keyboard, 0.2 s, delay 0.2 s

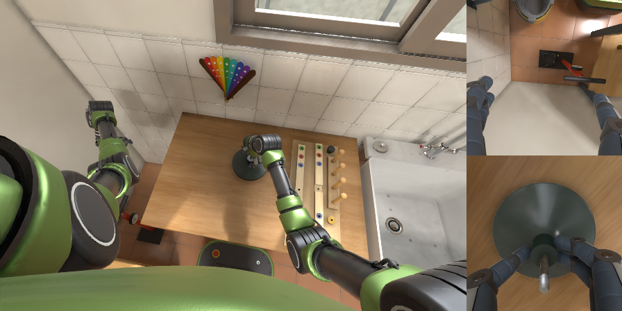R 79 855 432, 0 100 0, 58 0 -82, 30, tips 0 -26 145, 12 21 146, -12 21 146. L -504 845 447, 0 100 0, -19 0 -98, 126, tips 0 75 145, 12 -74 147, -12 -74 147. Camera 908, 0 88 47, 100 0 0

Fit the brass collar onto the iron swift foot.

R> d1 r26 z22 thumb 0 1 0 index 0 1 1 middle 0 0 1
